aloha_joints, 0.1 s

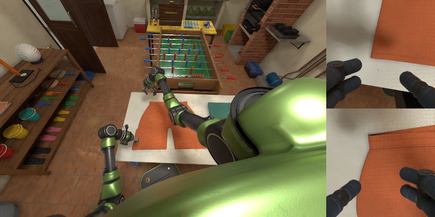R joints 4 35 67 37 -85 115, 712 -193 202, 0 0 -100, -46 -89 0, 46, tips 0 -32 145, 12 31 147, -12 31 147. L joints -12 -5 112 41 -109 94, 400 91 140, 0 0 -100, -37 -93 0, 45, tips 0 31 145, 12 -30 147, -12 -30 147. Torso joints 738. Base. Head -26 57. Camera 112 -15 931, 48 -24 -84, -43 -90 1
[-0.217, -0.094, 1.963, 0.722, -1.895, 1.635, 0.36, 0.000, 0.031, 0.145, 0.012, -0.030, 0.147, -0.012, -0.030, 0.147, 0.077, 0.610, 1.170, 0.645, -1.479, 2.010, 0.36, 0.000, -0.032, 0.145, 0.012, 0.031, 0.147, -0.012, 0.031, 0.147, 0.738, 0.000, 0.000, 0.000, -0.450, 1.000]

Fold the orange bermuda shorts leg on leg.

[-0.217, -0.096, 1.942, 0.717, -1.878, 1.619, 0.36, 0.000, 0.032, 0.145, 0.012, -0.031, 0.147, -0.012, -0.031, 0.147, 0.077, 0.609, 1.152, 0.646, -1.463, 1.998, 0.37, 0.000, -0.032, 0.145, 0.012, 0.031, 0.147, -0.012, 0.031, 0.147, 0.714, 0.000, 0.000, 0.000, -0.450, 1.000]
